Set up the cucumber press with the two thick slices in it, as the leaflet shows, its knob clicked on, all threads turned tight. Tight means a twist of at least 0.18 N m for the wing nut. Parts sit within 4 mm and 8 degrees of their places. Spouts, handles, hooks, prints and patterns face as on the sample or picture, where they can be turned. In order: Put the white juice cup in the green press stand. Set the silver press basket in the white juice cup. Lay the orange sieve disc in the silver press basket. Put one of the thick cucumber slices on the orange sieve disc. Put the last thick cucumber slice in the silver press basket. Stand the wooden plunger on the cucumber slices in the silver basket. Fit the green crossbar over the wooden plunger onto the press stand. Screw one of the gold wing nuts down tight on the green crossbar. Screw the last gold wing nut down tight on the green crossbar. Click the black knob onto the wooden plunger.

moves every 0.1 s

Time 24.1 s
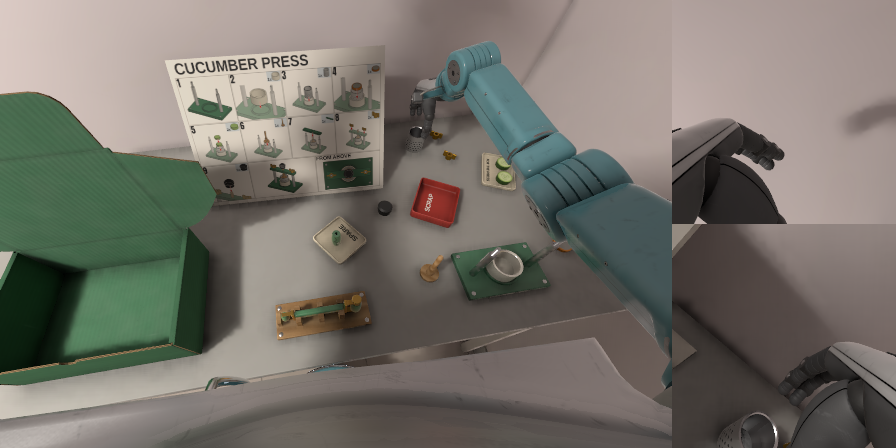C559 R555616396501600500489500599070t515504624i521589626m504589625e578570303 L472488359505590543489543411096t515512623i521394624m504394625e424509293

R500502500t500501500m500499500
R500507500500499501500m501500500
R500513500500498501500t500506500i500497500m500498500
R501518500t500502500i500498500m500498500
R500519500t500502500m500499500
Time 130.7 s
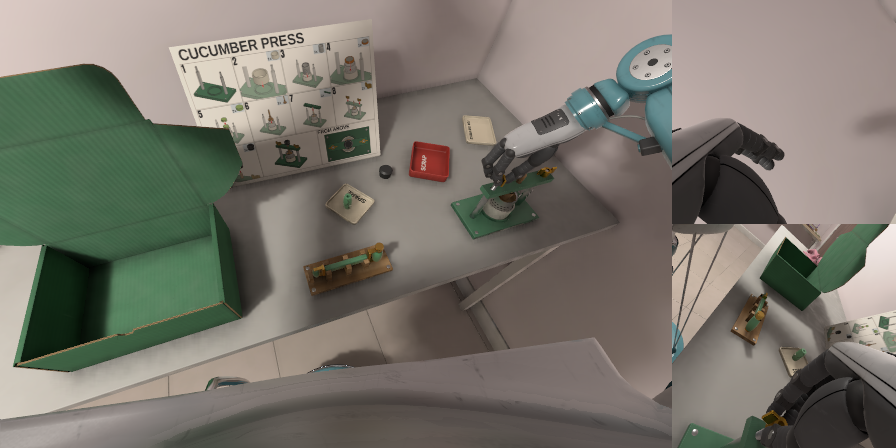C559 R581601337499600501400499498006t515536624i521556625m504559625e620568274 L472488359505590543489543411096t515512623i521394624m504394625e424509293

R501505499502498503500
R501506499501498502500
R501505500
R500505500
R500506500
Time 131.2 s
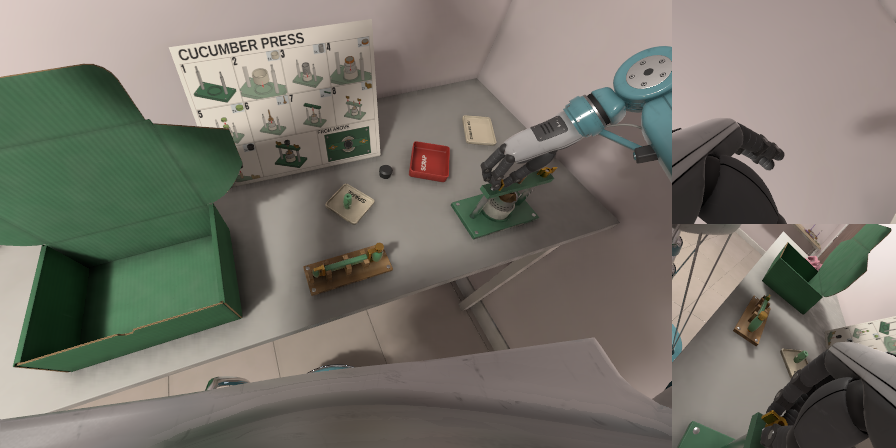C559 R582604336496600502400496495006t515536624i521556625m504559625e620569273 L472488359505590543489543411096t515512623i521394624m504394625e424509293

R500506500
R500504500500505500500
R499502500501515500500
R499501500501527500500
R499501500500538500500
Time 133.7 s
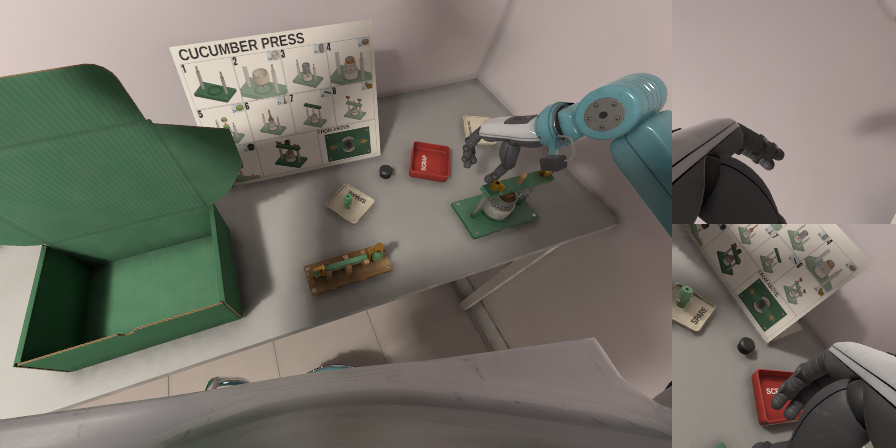C559 R574604346500600499444500583034t517520624i521569625m504570625e621574265 L472488359505590543489543411096t515512623i521394624m504394625e424509293

R520500504501498500500t498503499
R521501496t497502500
R516501487500498499500
R508501480t497499501
R498501479500498500500t498497501
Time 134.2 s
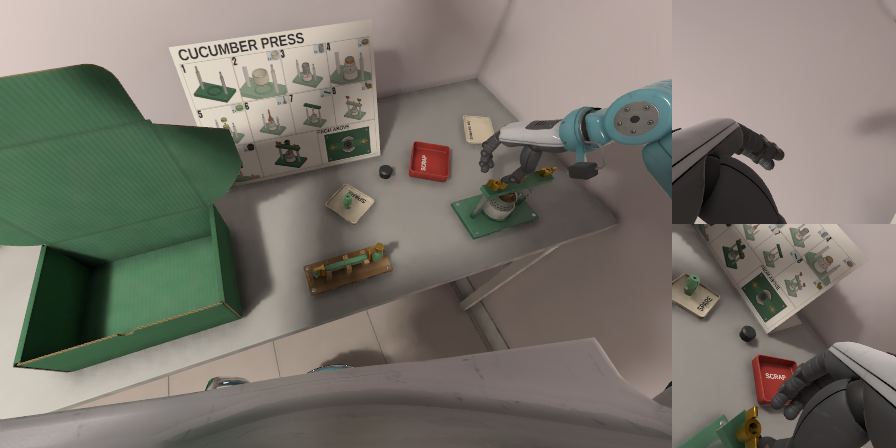C559 R582604342500600500442500581028t514527624i521569626m504570625e625570260 L472488359505590543489543411096t515512623i521394624m504394625e424509293

R489501482
R483501490t501496501
R479500498499499500500
R480500507t504499500
R485500515500498500500
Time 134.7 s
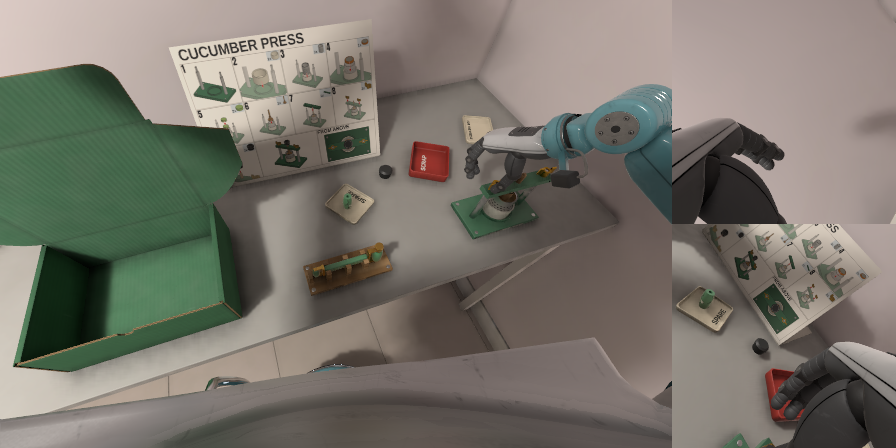C559 R574604340501600499440501580036t513519625i521569626m504570625e624572261 L472488359505590543489543411096t515512623i521394624m504394625e424509293

R495500520t504504500
R504500520500499501500t503506500
R513500515500499501500t501507499
R519500509501499500500t499506499
R520500499501498499500t497504499
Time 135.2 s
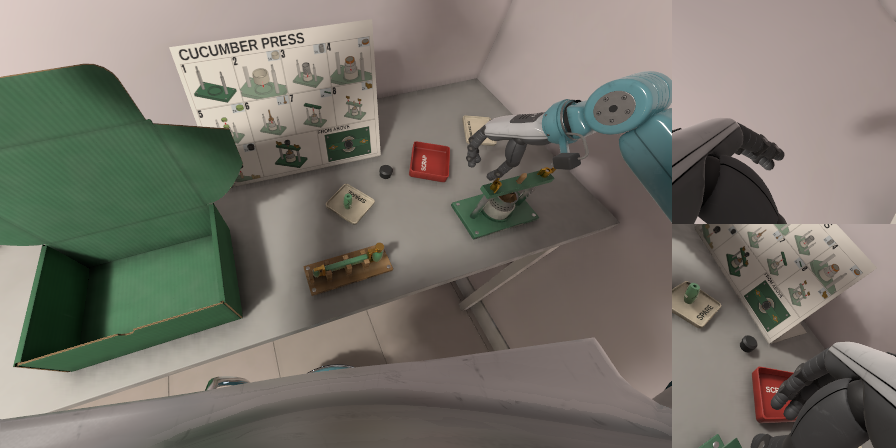C559 R578604347500600500438500579028t519527624i521569626m504570625e622572266 L472488359505590543489543411096t515512623i521394624m504394625e424509293

R518501490t495501500
R511501482500499500500t495498500
R502501479500499500500t496495501
R492501481500498500500t498494501
R484501486t500494501
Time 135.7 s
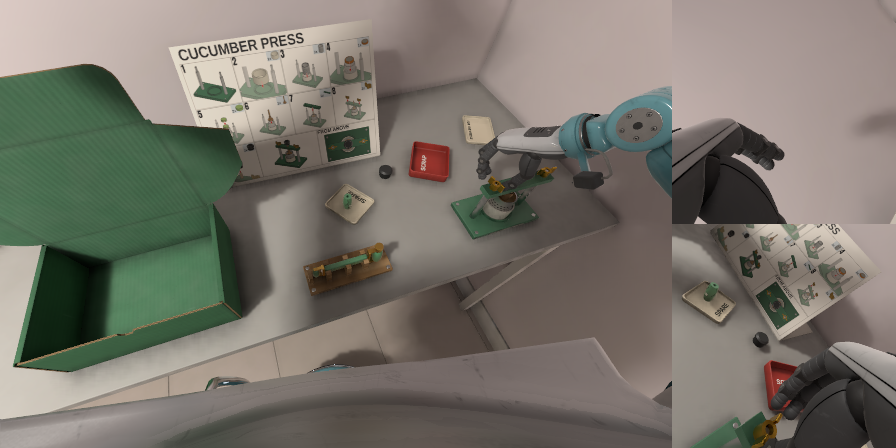C559 R580605339500600500436500577029t511525624i521569626m504570625e626569258 L472488359505590543489543411096t515512623i521394624m504394625e424509293

R480500496t502495501
R479500505499499501500t504497501
R484500513500498501500t505500500
R491500519500498500500t505504500
R501500520t504506499
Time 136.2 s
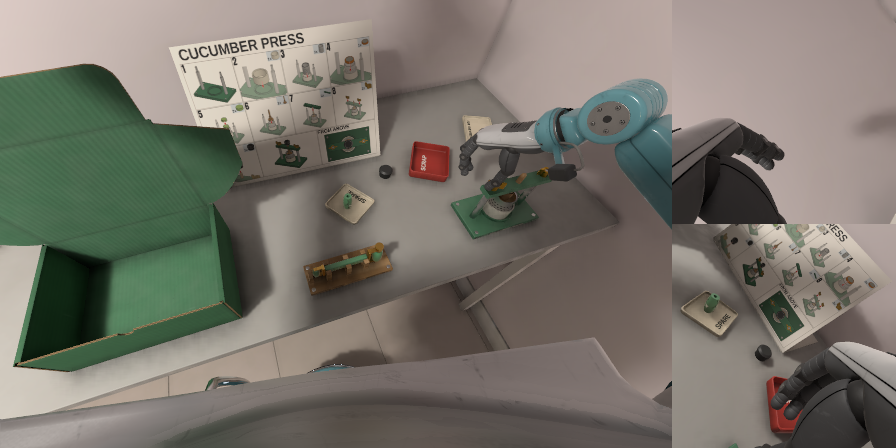C559 R573605343500600499434501575037t517518625i521569626m504570625e622572264 L472488359505590543489543411096t515512623i521394624m504394625e424509293

R510500518500499500500t501507499
R517500510t499507499
R521500502501498500500t496505499
R519500492t495502500
R514501484500499500500t495499500
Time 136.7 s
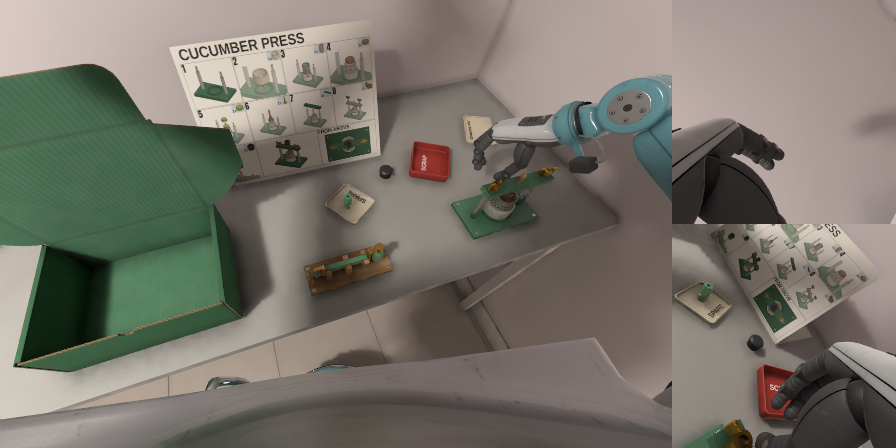C559 R581604345500600500432500574025t516529623i521569626m504570625e623570264 L472488359505590543489543411096t515512623i521394624m504394625e424509293

R504501480500499500500t496497501
R495501480500498500500t498495501
R486501485t500494501
R480501492t502494501
R479500502500499500500t504497501
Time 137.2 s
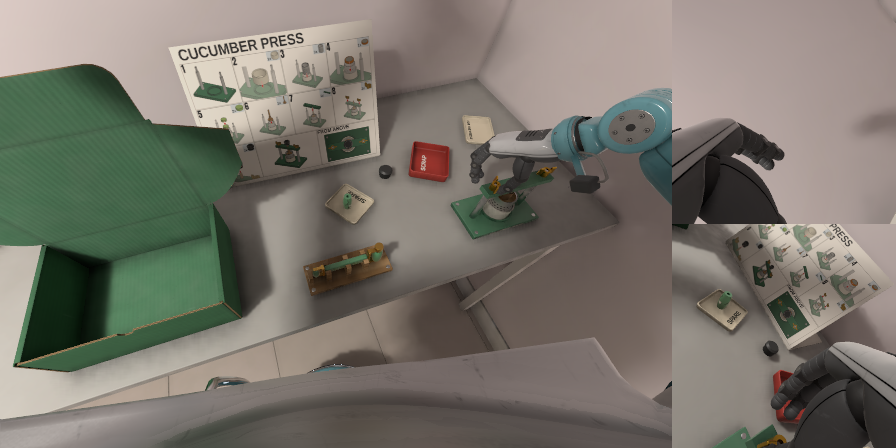C559 R576605338500600500431500572034t510521625i521569626m504570625e626569259 L472488359505590543489543411096t515512623i521394624m504394625e424509293

R481499511500498500500t505500500
R489500518t506503500
R498500521500499501500t504505499
R508500518500498501500t501507499
R515500513t498507499
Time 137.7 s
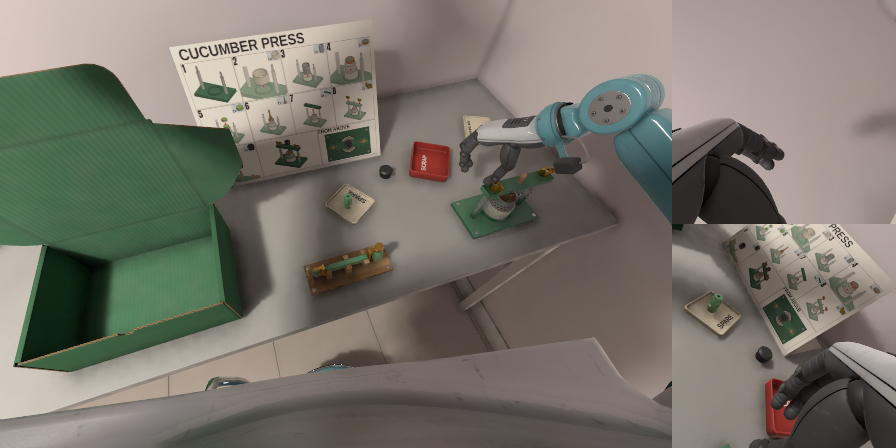C559 R574605346500600499429500570032t520523624i521569626m504570625e621572267 L472488359505590543489543411096t515512623i521394624m504394625e424509293

R520500504t497505499
R521500495501499499500t495502500
R515501486500498499500
R507501481500498500500t496497501e509496483
R497501480t498495501
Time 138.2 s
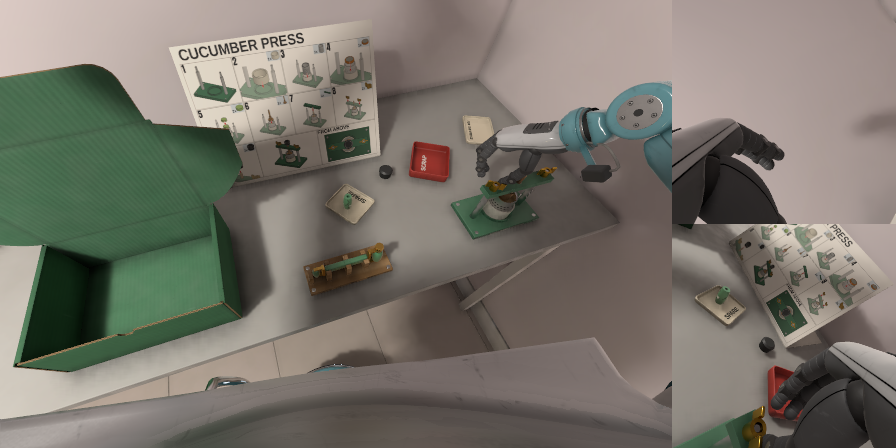C559 R581605341500600500427500569026t513529624i521569626m504570625e625569261 L472488359505590543489543411096t515512623i521394624m504394625e424509293

R489501483500499500500t499494501
R486500491t502495501
R487500498500499500500t504496500
R491500500
R497500500t506501500
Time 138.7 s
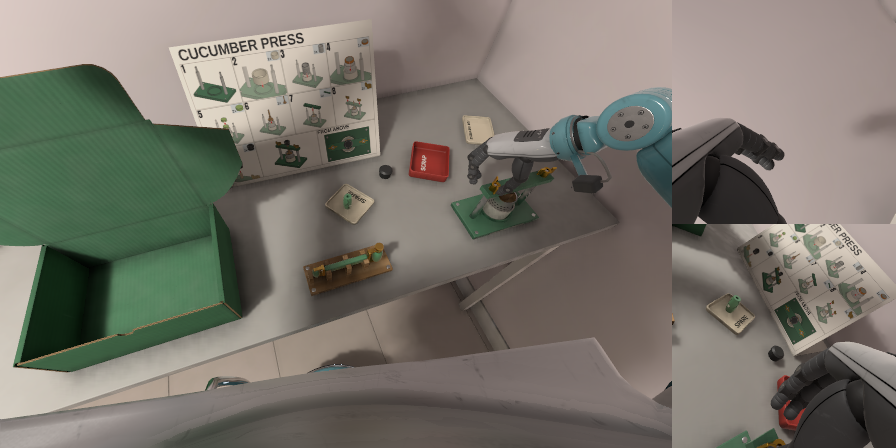C559 R576605337500600500426500567036t512519624i521569626m504570625e625570260 L472488359505590543489543411096t515512623i521394624m504394625e424509293

R505501499t506504500
R512502498t506505500
R512501499t504505500
R508501499t499502500
R504501500
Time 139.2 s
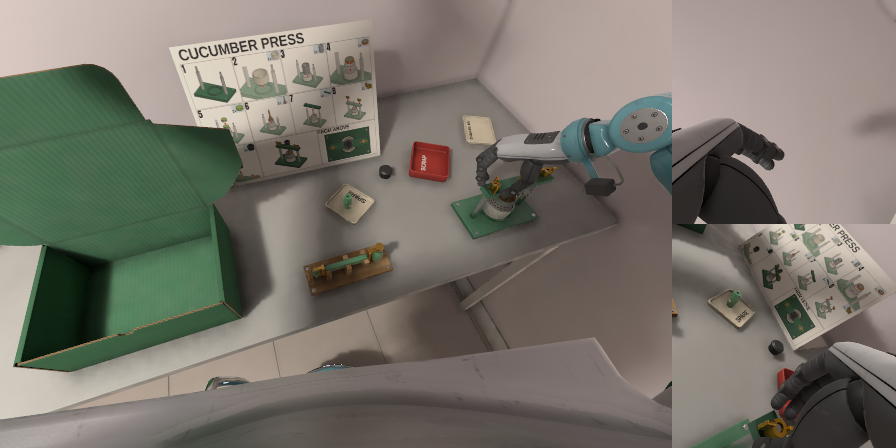C559 R580606337500600500426500567031t518524625i521569626m504570625e627568257 L472488359505590543489543411096t515512623i521394624m504394625e424509293

hold
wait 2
Rt499505500i500495500m500496500
hold
Rt500505500i500494500m500496500
Rt500505500i500494500m500495500
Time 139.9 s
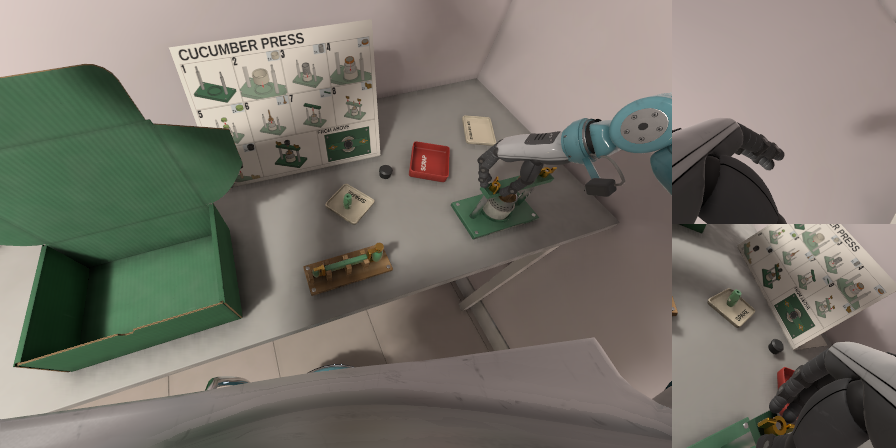C559 R581606337500600500426500568021t515529625i521564626m504566625e627568257 L472488359505590543489543411096t515512623i521394624m504394625e424509293

Rt500504500i500494500
Rt500505500i500494500m500495500
Rt500505500i500494500m500495500
Rt500500499i500494500m500495500
Rt500502499i499498499m501500500
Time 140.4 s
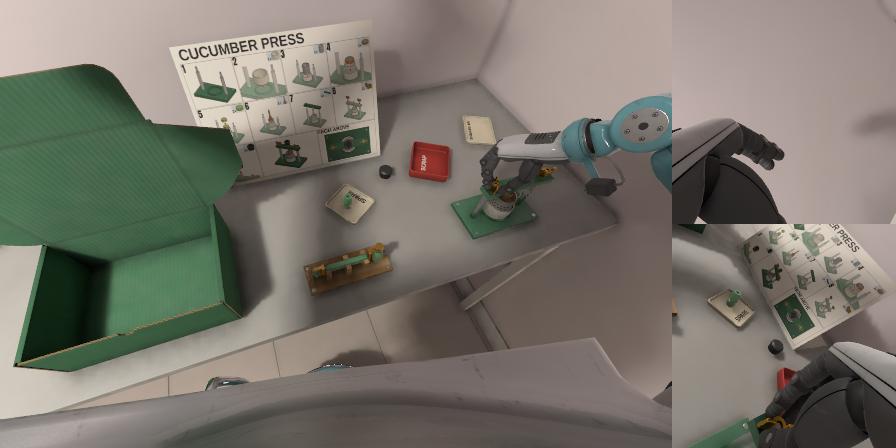C559 R581606337500600500426500568010t515533625i522557626m504560626e627568257 L472488359505590543489543411096t515512623i521394624m504394625e424509293

Rt502519493i499488494m501495497
Rt504535485i498479489m501490495
Rt504533485
R500499501500503500500t504533484i498479490m500490495
R500499502500509500500t504535481i498477488m500488494
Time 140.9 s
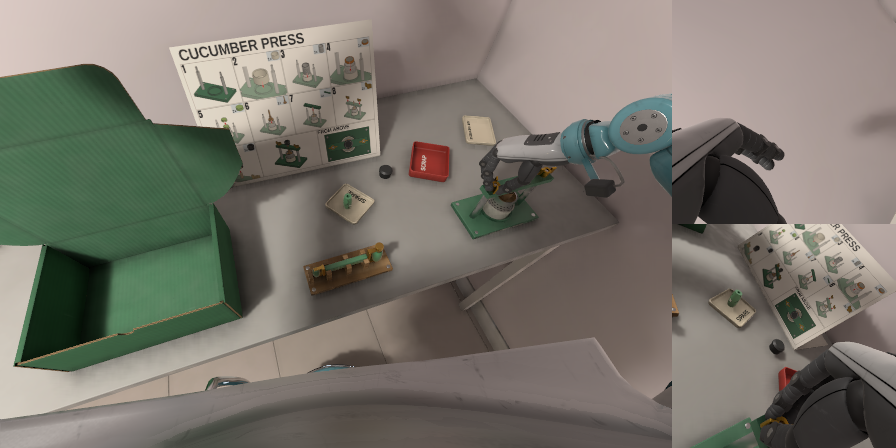C559 R581606337500600500427500569004t517538624i521554625m504559625e627568257 L472488359505590543489543411096t515512623i521394624m504394625e424509293

R500499502500516500500t504538478i498475486m500486493
R500499502500522500500t504540476i498473485m501486493
R501499503501525500500i498475486
R501499503501526500500i498479487m502485492
R501499503501527500500
